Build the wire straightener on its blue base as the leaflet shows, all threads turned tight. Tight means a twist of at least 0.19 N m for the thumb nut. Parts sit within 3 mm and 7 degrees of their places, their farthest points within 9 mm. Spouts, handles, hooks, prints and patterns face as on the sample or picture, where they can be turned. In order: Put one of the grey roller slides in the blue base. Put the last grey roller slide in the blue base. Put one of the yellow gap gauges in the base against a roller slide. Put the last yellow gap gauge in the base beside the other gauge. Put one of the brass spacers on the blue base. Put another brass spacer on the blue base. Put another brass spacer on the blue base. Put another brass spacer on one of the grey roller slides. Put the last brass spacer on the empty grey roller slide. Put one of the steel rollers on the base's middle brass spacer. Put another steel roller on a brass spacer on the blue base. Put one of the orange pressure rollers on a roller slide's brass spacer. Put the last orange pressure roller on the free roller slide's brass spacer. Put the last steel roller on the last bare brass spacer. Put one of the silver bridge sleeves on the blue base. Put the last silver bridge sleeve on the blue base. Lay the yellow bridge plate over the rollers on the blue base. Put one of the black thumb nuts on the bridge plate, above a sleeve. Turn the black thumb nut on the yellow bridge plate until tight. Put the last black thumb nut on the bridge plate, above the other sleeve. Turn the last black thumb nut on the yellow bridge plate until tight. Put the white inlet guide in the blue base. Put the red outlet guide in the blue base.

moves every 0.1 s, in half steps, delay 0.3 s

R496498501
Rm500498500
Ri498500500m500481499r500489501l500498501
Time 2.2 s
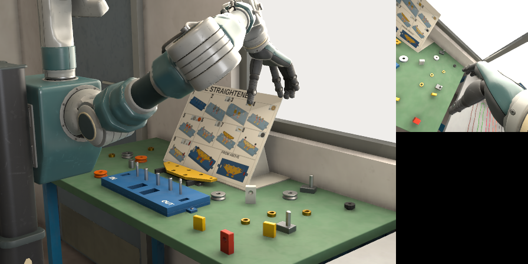C513 R540558594500600501573500568096t515488623i521606624m504606625r487607622l472604602e500523498

Ri496500500m500456485r500458494l502476507
Ri495500500m502445462r502437467l506446496
Rm502460457r503450448l507440468
Ri498500500m502483470l505463455
Rl501489465
Rm500499494l500500486
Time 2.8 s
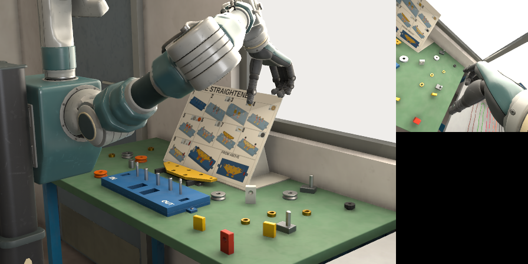C513 R540558594500600501574500568080t515488623i517606624m504560608r488561613l474576609e500522498

R498500500m500500495r500501495l500501494
hold
R500500498502502500500r500500498
R503500495504506501500r500500499
R508500490505508503500
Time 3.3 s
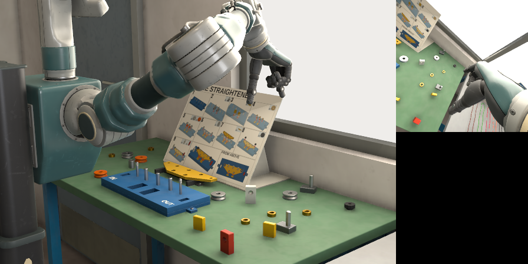C513 R540558594500600501573500568072t515488623i515605624m506543575r490540568l478539561e500522498

R514502485507512506500
R519504480510514508500e502534482
R521508478514518511500e502540480
R523510479516520512500e505548479
R527514479515522514500e508552481
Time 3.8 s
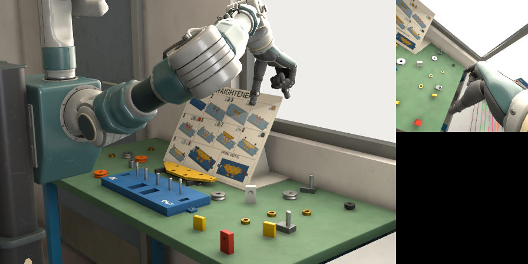C513 R542558591497600505578499563072t515488623i515606624m506543574r490540566l479539560e500526496

R529520482517522516500e510560482
R530526484518522518500e513566487
R529530490520524521500e518574492
R527534500520522523500e523576499
R524538513519522525500e527572508
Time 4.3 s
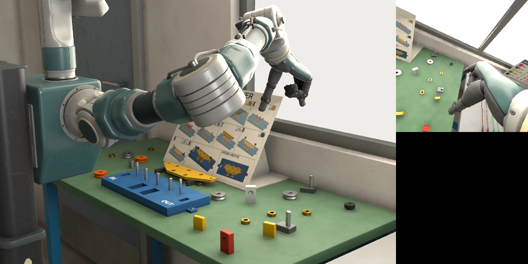C513 R549561587488597519587501549072t515488623i515606624m506543574r490540566l479539560e502537492

R523542526517520524500e533568518
R520544539517518526500
R515542552515514526500
R508540565511512525500e544560549
R501534580507510524500e545534555
